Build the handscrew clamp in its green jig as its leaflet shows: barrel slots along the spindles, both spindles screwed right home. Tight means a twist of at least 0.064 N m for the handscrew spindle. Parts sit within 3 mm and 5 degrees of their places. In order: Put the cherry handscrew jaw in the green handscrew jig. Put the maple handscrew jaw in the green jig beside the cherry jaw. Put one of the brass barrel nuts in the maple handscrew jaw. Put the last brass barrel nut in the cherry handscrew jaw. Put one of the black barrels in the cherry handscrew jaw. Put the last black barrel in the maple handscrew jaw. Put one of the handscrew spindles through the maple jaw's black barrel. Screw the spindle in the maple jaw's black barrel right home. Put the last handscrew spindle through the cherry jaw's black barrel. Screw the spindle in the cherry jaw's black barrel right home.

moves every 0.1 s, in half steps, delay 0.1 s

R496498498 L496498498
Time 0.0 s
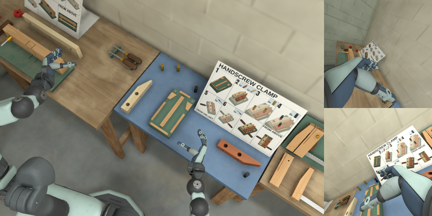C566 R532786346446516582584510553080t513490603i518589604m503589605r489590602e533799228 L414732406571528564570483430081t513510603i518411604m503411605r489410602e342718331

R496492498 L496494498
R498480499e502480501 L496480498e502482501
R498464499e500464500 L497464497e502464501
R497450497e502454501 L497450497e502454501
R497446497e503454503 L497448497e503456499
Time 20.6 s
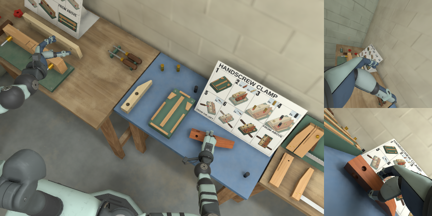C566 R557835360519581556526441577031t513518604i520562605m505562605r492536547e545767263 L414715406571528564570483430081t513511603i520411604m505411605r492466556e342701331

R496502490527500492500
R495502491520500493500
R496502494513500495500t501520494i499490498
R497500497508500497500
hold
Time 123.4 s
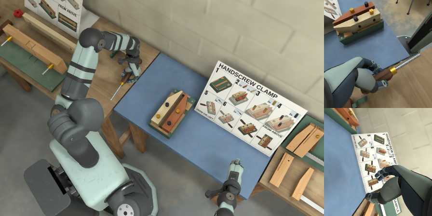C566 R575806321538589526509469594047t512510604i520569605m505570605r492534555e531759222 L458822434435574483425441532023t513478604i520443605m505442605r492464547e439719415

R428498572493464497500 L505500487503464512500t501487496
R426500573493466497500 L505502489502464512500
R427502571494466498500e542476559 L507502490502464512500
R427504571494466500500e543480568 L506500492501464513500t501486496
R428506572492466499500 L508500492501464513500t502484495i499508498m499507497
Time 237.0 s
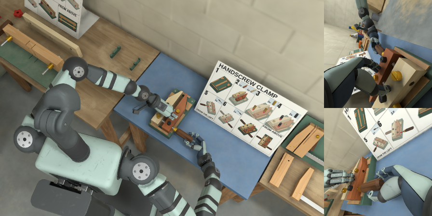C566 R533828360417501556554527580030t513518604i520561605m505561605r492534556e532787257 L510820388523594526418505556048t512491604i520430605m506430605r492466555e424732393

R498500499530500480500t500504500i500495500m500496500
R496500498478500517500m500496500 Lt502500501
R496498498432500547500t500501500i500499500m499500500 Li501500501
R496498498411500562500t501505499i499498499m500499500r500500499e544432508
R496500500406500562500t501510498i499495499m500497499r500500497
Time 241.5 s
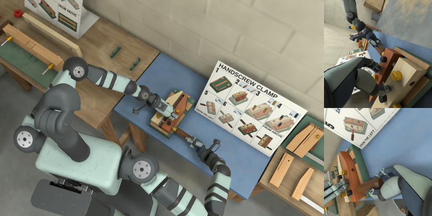C566 R533829360418501557515597521023t513522604i520557605m505557605r492534552e548771268 L510820388523594526417505556048t513491604i520430605m506430605r492466555e424732393

R498500499406500564500r500500498
R496498498406500564500
R496498498408500563500r500500498
R497500497413500561500
R496500498423500554500t501508498i499495499m500497499
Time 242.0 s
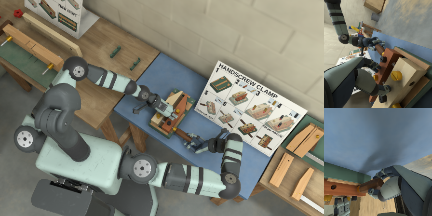C566 R533829360418501557460571442022t513521604i521556605m506556604r492534549e561762304 L510820388523594526418505556048t513491604i520430606m506430605r492466555e424732393

R496498500448500535500t500503500i500499500m500499500r500500501 Lt501501500i500501500
R496498498483498510500t500501500i500501500m500501500
R495498496527498481500t501500500i500501500m500501500
R497498497563498459500t501500500i500501500m500501500
R499498497580500445500t500499500i500502500m500502500
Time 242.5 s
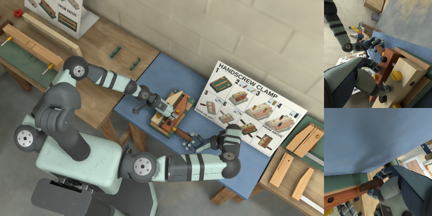C566 R533829360417501556460570440026t513519604i521558605m506558605r492534550e561762305 L510820388523594526418505556048t512491604i520431606m506430605r492466555e424731393

R499498502589500438500t500497500i500504500m500504500
R499496502592500437500t499496500i500505500m500504500
R499496502594500436500
R498498499592500437500m500502500r500500503e433544391 Li501500499
R498500499592500437500i499501500m500502500r500500504 Lt501500500
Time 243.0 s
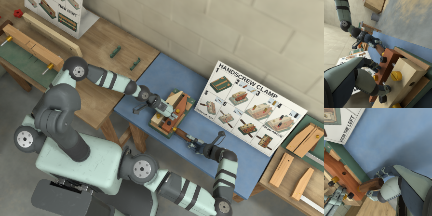C566 R533828360417501556513597519035t513515604i521563605m506562605r492534551e549771270 L510820388523594526418505556048t512491604i520431605m506430605r492466555e424732393

R499500497592500437500r500500504
R499500497592502437500t500502500i499499500m500500501r500500503
R499500497592500437500t500505500i500495500m500496501e440564466 Lt502500501
R499500497592500437500t500505500 Li500500501
R498500499568500453500t500505500i500495500m500494500
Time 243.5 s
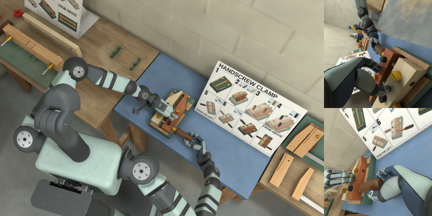C566 R533828360417501556554530579029t513519604i520560605m506561606r492534555e532786257 L510820388523594526417505556048t512491605i520430605m506430605r492466555e424732393

R496502498537500474500t500504500i500496500m500495500
R498500499488500508500t500504499i500498500m500497499 Lt502500500
R498498499441500542500t500508498i499496499m499496498r500500498e521456496
R496498498414500559500t501510498i499495499m499495498
R496498498408500563500t502510498r500500497
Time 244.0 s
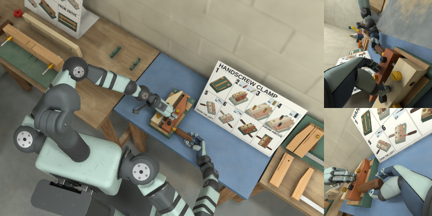C566 R533828360417501556548554570023t512522604i520558605m505558605r492534554e535782258 L510820388523594526418505557048t512491605i520430605m506430605r492466555e424732393

R497500501408500563500t502510497i499494498
R497500501406500562500t502508498i499494498r500500498
R497500501406500562500t501510497m500495498r500500498
R497500501406502562500t501507499i499496499m500497499r500500498
R496498498408502563500r500500498 Lt503500499
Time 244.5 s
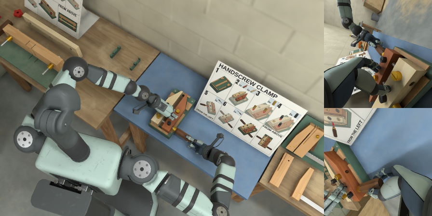C566 R533829360417501556499600497022t513522604i520558605m505557605r492534551e553768277 L510820388523594526418505557048t512491605i520431605m506430605r492466555e424732393

R496498498407500565500t501508498i499495499r500500498
R496500498407500565500r500501498
R496500498409498561500t500506498i500496499m500498499
R496498500430498547500t500503500i500498500m500499500
R495498502463500526500t500501500i500501500m500501500r500499501 Lt502500501
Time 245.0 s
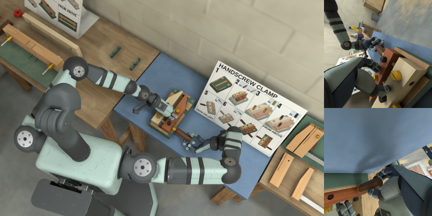C566 R533829360417501556453554430023t512521604i520557605m505556605r492535548e561761315 L510820388523594525418505557048t513491604i520430605m506430605r492466555e424732393

R494498498508500497500t501500500m500501500e501494487
R495498496551498467500t501499500i500501500m500501500
R497498497576500448500i500502500m500502500
R500498500588500440500t500499500m500503500
R499498502592500437500t500495500i500505500m500506500r500500501 Lt502501500
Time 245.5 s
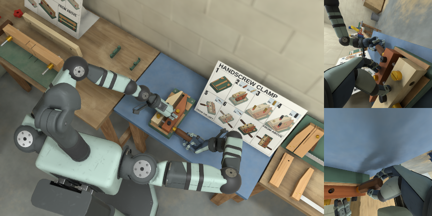C566 R532829360417500556474589461028t513519604i520560605m505559605r492534549e559764292 L510820388523594526418505556048t513491604i520431605m506430605r492466555e424731393

R497498501593500435500t499494500r500500503e443544367
R498498499592500437500t499496500r500500504
R501498498590500436500i500501500r500500504
R501498498592502437500r500500503
R499498497592500437500r500500502
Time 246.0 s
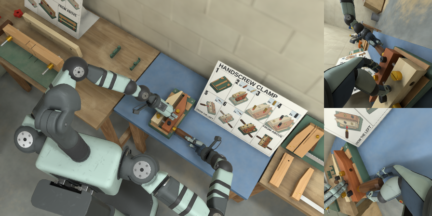C566 R533828360417501556531584544037t512514604i520564605m505564605r492534554e542776262 L510820388523594526418505556048t513491604i520430605m506430605r492466555e424732393

R499500497591500439500e437560460
R498500499591500439500r500500501 Lt501500501
R498502499581500443500t500501500
R497502497551500463500 Li501500500
R496500498524500484500
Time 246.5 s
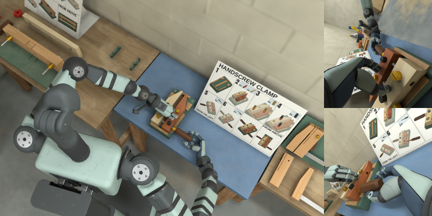C566 R533828360417501556556512582036t512515604i520564605m505564605r492534555e531790257 L510820388523594526418505556048t513491605i520431605m506430605r492466555e424732393

hold
R498500499
hold
Lt501501500
hold
Lt501501499
hold
Li501499500
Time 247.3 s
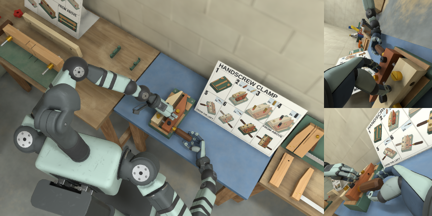C566 R532829360417501556556509582036t513515604i520564605m505564605r492534555e530791258 L510820388523594526417505556048t513491605i520431605m506430605r492466555e424732393

hold
R498498499
Rt500503500i500497500m501498500
Rt500505500i500495500m501496500
Rt500505500m500496500
Rt500505500i500495500m500496500 Lt500500501
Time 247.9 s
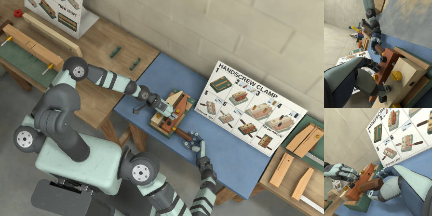C566 R532828360417501556556509582029t513519605i520560605m506561605r492534555e530790258 L510820388523594526418505556049t513491604i520430605m506430605r492466555e424732393

Rt500504500i500496500m500496500
Rt500501500i500499500m500499500 Li500501500
Rt500504499i500498499m500498499r500500499
Rt501509498i499496499m500496499r500500497
R498498499485500509500t501511497i499494498m500495498
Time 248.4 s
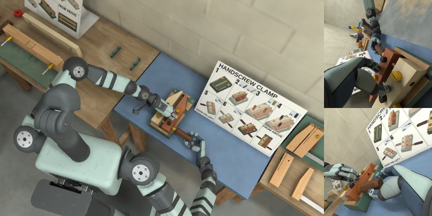C566 R532828360417501556556509582024t513522604i520558605m505559605r492534554e530791258 L510820388523594526417505556048t513491605i520431605m506430605r492466555e424732393

R498498499451500534500t501512497i499493498m500494498e516464494 Li501500500
R498498499420500555500r500500498
R498498499408500563500i499493499r500500498
R497500501408500563500m499494498r500500498e560444538
R497500501408502563500r500500498
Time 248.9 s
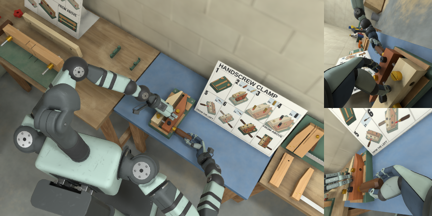C566 R532828360417501556535579551023t512523604i520558605m505558605r492534551e541777261 L510820388523594526417505556048t512491605i520431605m506430605r492466555e424732393

R498500499408502563500 Lt501500499
R498500499406500562500t502511497m500495499r500501498
R496498500408500563500
R496498500408500563500 Li500500501
R496498498408500563500r500501499
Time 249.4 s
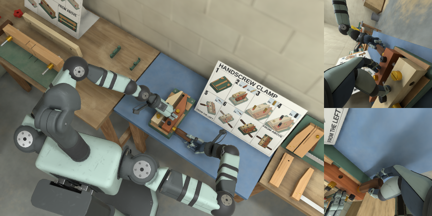C566 R533829360417501556480593470022t513523604i520558605m505557605r492535548e558765287 L510820388523594526418505556048t513491604i520430605m506430605r492466555e424732393

R496500498408500563500 Lt501500501
R494500498420500555500t500507498i499495499m500497499
R496498500448500535500t500502500i500499500m500499500
R496498500487500510500t500501500i500501500m500501500r500499501
R495498496535498480500t501500500i500502500m500502500
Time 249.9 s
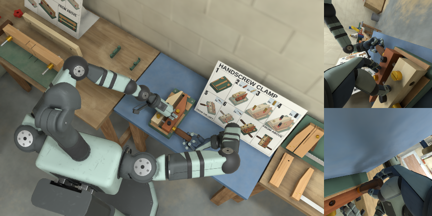C566 R533829361418502557451550428024t513521604i520558606m505557605r492535548e561761317 L510820388523594526418505556048t513491605i520430606m506430605r492466555e424731393

R497498497569498455500t501500500i500502500 Li500500499
R499498497584500440500t500500499i500502500m500502500
R498498499590500436500t499498500i500504500m500504500
R497498501593500435500t499495500i500504500m500505500r500500502
R499498502594500436500t499495500r500499504e440538379 Lt501500500
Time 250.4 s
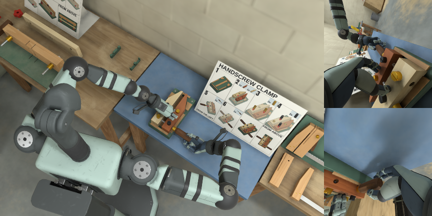C566 R532829360417501556493599487031t513518604i520562605m505561605r492534549e555768280 L510820388523594526418505556048t512491605i520431605m506430605r492466555e424732393

R500496500592500437500t499497500r500499505
R498498499593500435500r500500504
R498498499594500436500r500500503
R501498498594500436500t500502500i500498500 Li501500501
R499498497593500435500t500505500i500494500m501496501e443564470
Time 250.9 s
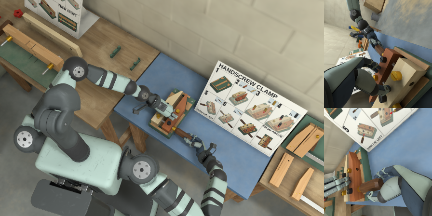C566 R532828360417501556544562565036t513515604i520563606m505563605r492534555e538779259 L510820388523594526418505556048t512491604i520430605m506430605r492466555e424732393

R499500497588500440500t500505500
R496502498564500456500t500505500i500494500m500496500
R496502498528500479500t500504500m500495500
R498500499478500517500t500499500i500498500m500499500
R498498499435500546500t500504499i499496499m500497499e525450498 Lt501500500
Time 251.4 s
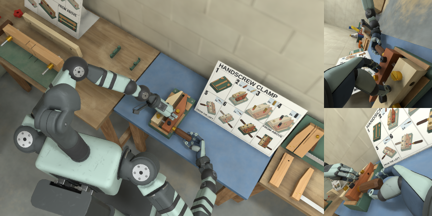C566 R532829361417501556555521581025t512520605i520558606m505558606r492534555e532787257 L510820388523594526418505556048t513491604i520430606m506430605r492466555e424732393

R496498500411500562500t501509498i499495498m500496498r500500498
R496500500408500563500t501511497i499495498m500495498
R496500498406500564500t501507498r500500497
R496500498406500562500t500505499
R496500498406500562500r500500498 Li500500499
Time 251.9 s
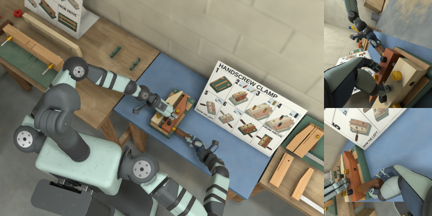C566 R532829361417501556519594527023t514522604i520557605m506558605r492534552e547771268 L510820388523594526418505556048t513491604i520430606m506430605r492466555e424732393

R496498498408500563500r500500498
R494498498408500563500m499496499r500500498
R494498498406500562500
R494500498409500561500t499507498r500500498
R494500498412500560500i500497499m500498499
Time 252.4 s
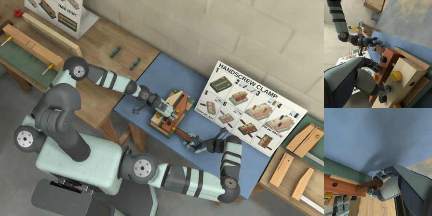C566 R532829361417501556464577446023t514521604i520556605m505557605r492534550e561762300 L510820388523594526418505556048t513491604i520430605m506430605r492466555e424731393

R496498498436500544500t500503500i500499500m500499500r500500499 Li500500501
R496498500470500520500t500501500i500501500m500501500r500500501
R495498496517500490500t501500500i500501500m500501500
R497500497560498460500t501499500i500501500m500501500
R500498496582500444500t500499500i500502500m500502500
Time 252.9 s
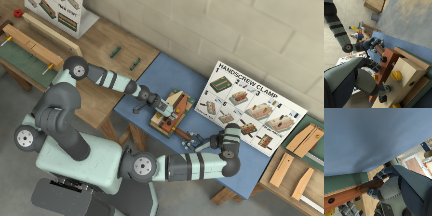C566 R532829360417501556459567439026t515518604i520557605m505558605r492534550e561762306 L510820388523594526418505556048t513491604i520430605m506430605r492466555e424731393

R500498500592500437500t499499500i500503500m500503500 Li500501500
R499498502595500434500t499497500i500504500m500504500e455538359
R499498502593500435500i500504500m500504500r500500501
R498498499592502437500r500500502
R499498497592502437500m500502500r500500503
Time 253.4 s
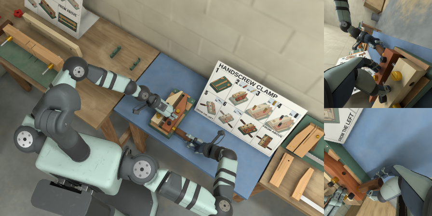C566 R532828361417501556512598517034t514516604i520562605m505563605r492534551e549771270 L510820388523594526418505556048t512491604i520430605m506430605r492466555e424732393

R499498497592500437500t499499500i500501500r500500504
R498500499593500435500t499501500r500500504e433554443 Lt502500500
R498500499594500436500t499505500i500497500m500496500 Li501500500
R499500497592500437500i500496500
R499500497571500450500t500505500m500496500 Lt502501501
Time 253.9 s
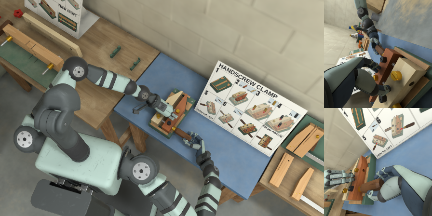C566 R532828361417501556553531578029t513519604i520561605m505561605r492534556e533785257 L510820388523594526418505556048t512491604i520430605m506430605r492466555e424732393

R496500498540500471500t500504500i500496500m500496500
R498500499493500506500t500503500m500496500e499498497
R498500499444500539500t499500500i500501500m500501500
R498500499415500557500t500505499i499500500m500499499r500500499e539436506
R496500498406500562500t501510497i499497499m500496498r500500497
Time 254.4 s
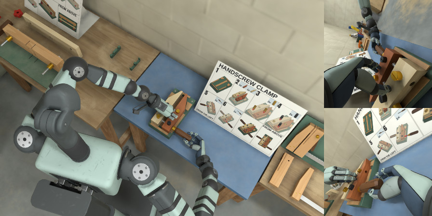C566 R532828361417501556548552571025t512521605i520559605m505560605r492534556e536781258 L510820388523594526417505556048t513491605i520431605m506430605r492466555e424732393

R496500500408500563500t501512497i499495499m500494498 Lt502501500
R497500501408500563500i499494499
R497498501406500564500i499494499m500493499r500500498 Lt502501499
R497500501406502564500r500500498
R496500498406502562500r500500498
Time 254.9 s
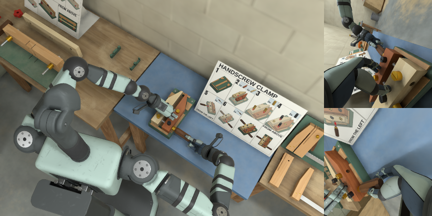C566 R532829361417501556500600499023t513523604i520558605m505558605r492534552e553768276 L510820388523594526418505556048t513491604i520430605m506430605r492466555e424732393

R496498498406500564500m500494498r500500498
R494498498408500563500
R494500498408498563500m500495498r500500498
R494498498430500548500t500505499i500498500m500498500r500500499
R496498500460500527500t500501500i500501500m500501500r500500501
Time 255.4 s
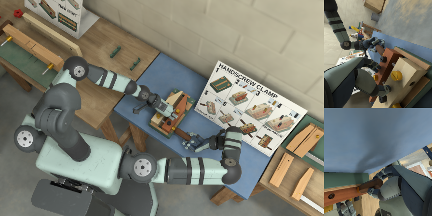C566 R532829361417502556453554430023t513522604i520557605m505558605r492534549e561761314 L510820388523594525418505557049t513491604i521430605m506430605r492466555e424731393

R494498498486500512500t501500500m500501500 Lt501500501i499501500
Ri500502500m500501500
Rt500500499m500501500
Rt500499500i500502500m500502500
Rt499495500i500505500m500505500r500500501
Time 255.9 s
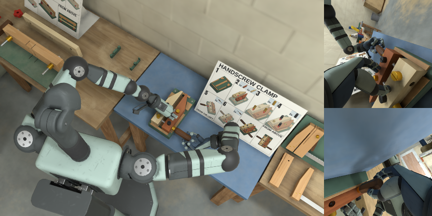C566 R532828361418501557450547427027t514519604i520560605m505559605r492534550e561761319 L510820388523594526418505557048t512491605i520431605m506430605r492466555e424731393

Rt499494500i500504500r500500503 Lt502500500
Rr500500504
R498498499507500494500t499498500
R497500497537498474500r500500502 Li501500501
R499498497570498453500
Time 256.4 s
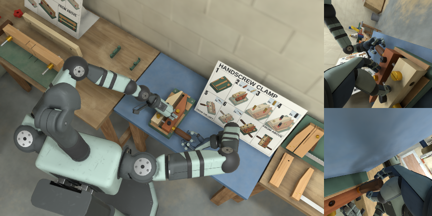C566 R531829361417501556455558432037t513514604i520564605m506564605r492534555e561761312 L510820388523594525418505557048t513491605i520430605m506430605r492466555e424731393

R501496498586500441500r500500501 Lt502500500
R500496500592502437500
R497498501592502437500
R497500501593502435500
R500500500593500435500 Li500500499
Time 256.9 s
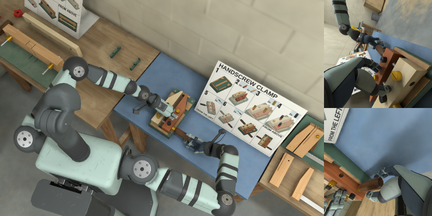C566 R532828361417500556504600506037t512514604i520564605m505564605r492534555e552769274 L510820388523594526418505556048t513491604i520430606m506430605r492466555e424732393

R501500498590500436500
R499500497593500435500
R499500497592500437500t500502500i500499500m500499500
R499500497591500439500t500505500i500496500m500495500e447564471
R499500497588500440500t500505500i500495500
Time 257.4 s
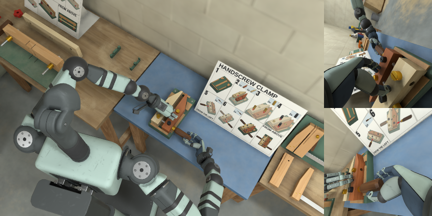C566 R532828361417501556550545574034t512516604i520563605m505562605r492534555e536781258 L510820388523594526418505556048t513491604i520430605m506430605r492466555e424732393

R497502497563500455500t500505500m500495500
R497502497528500479500t500504500i500496500m500495500
R498500499478500517500t500504500i500496500
R498498499432500547500t500503499i500499500m500498499e525448498
R496498498411500562500t501508498i499498499m500497498r500500498 Li501500501
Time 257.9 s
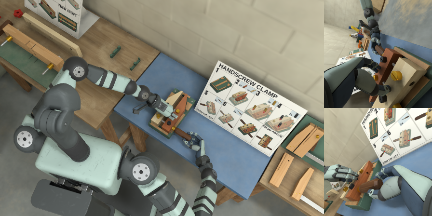C566 R532828361417501556552538576024t512520605i520557605m506558606r492534555e535783258 L510820388523594526418505556048t513491604i520430605m506430605r492466555e424732393

R496500500406500564500t501512497i499496499m499494498
R497500501408500563500t501510498m499493498r500500497
R498500499406500562500t501508498i499494499
R496500498406500564500t500507499i499495499r500500498
R496498498406502564500t500506499m500494498r500500498
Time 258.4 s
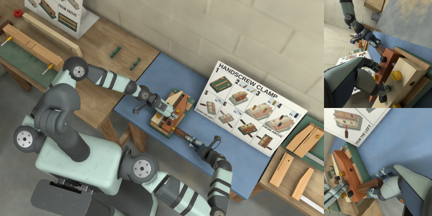C566 R532829361417501556508599510023t514522604i520557605m505557605r492534552e551768273 L510820388523594526418505556048t513491604i520430606m506430605r492466555e424732393

R496498498408500563500t499507498i500496499r500500498
R496500498408500563500m500495498r500500498
R495500496408500563500t501509498r500500498
R497498497412500558500m500496499 Li500500499
R497498501436500544500t502503500i500498500m500500501r500501500
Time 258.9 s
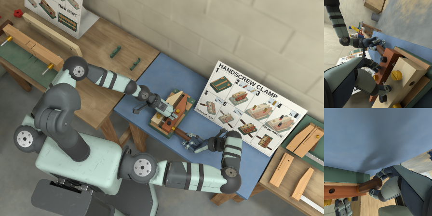C566 R532828360417501556457563435021t509522604i521557605m505555604r492534549e561762309 L510820388523594526418505556048t513491604i520431606m506430605r492466555e424732393

R498500504469500522500t502499500i499500500m500503501r500500501 Lt501500501
R496500498515498491500t503498501i500501500
R497498497557498463500t503498500m500502500
R499498497582500446500t502499500i500501500m500502500
R500498500590500436500t501498500i500503500m500503500 Li500500501
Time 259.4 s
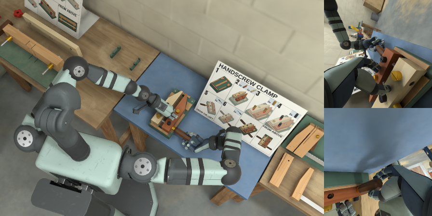C566 R532829360417500556466580450027t510519604i521558605m505558605r492534550e560763299 L510820388523594526417504556048t512491605i520431605m506430605r492466555e424731393

R499498502593500435500t501495500i500505500m500505500r500500501e457538360 Lt502500500
R497498501593500435500t502496500m500505500r500500503
R497498501592500437500r500500504e436536388
R501498498592500437500r500500504 Lt502500499
R499500497594500438500i499501500
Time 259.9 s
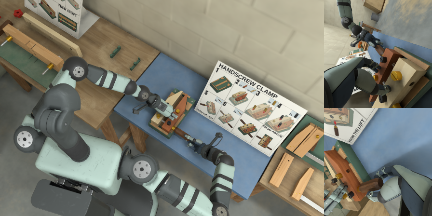C566 R532828361417501556522592531036t512515604i521563605m505564605r492534554e546772266 L510820388523594526418505556048t512491605i520430606m506430605r492466555e424732393

R499500497594500438500
R499500497594500436500
R499500497593500435500e449572481
R499500497575500447500
R496500498546500469500
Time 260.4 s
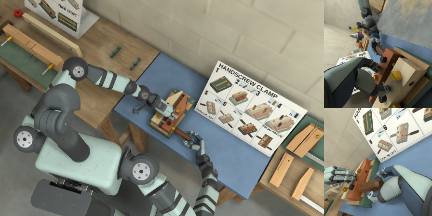C566 R532828361417501556555518581037t512514604i520564605m505564605r492534555e533787258 L510820388523594526418505557048t512491604i520430606m506430605r492466555e424732393

R496500498518500488500 Lt503501501
hold
Li500500499
R498500499500500500500
hold
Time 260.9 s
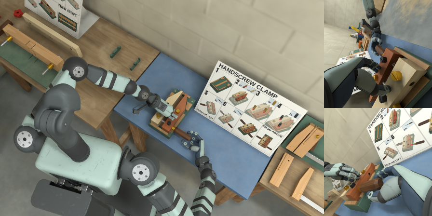C566 R532828361417501556556509582037t512514604i520564605m505564605r492534555e532789258 L510820388523594526418505557048t512491605i520431605m506430605r492466555e424732393

Li500499500
Lt503500500
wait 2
R501498498473500519500t500503500i500497500m500496500 Li500499501
R501498498448500536500t500505500i500495500m500495500
R498500499454500533500m500495500
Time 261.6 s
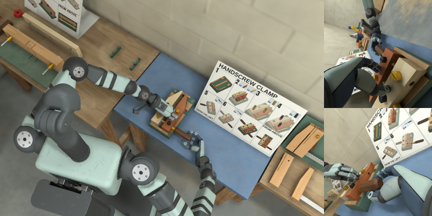C566 R532828361417501556555525580034t512516604i520562605m505562605r492534555e534784257 L510820388523594526418505557048t513491604i520430605m506430605r492466555e424732393

R497500501476502516500t500504500i500496500m500495500
R496498498489500506500t500504500i500501500m500499500
R496498498491500505500i500501500m500501500
R498498499470500520500t500501500i500499500m500498499
R498498499444500539500t501505499i500495500m500495499r500500499e533466520
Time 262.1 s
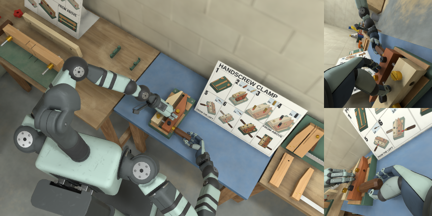C566 R532829361418501557550549572026t512521604i520560605m505560606r492534555e537779258 L510820388523594526418505557048t513491604i520430606m506430605r492466555e424732393

R498500499431500549500t501504499r500500497
R497500501430500548500t501505499i500497499
R497498501428500548500t502506499i499497499m500497499 Li501500500
R497498501427500549500t504508498i499496499m500496499r500500498
R496500498427500549500i499497499r500500498
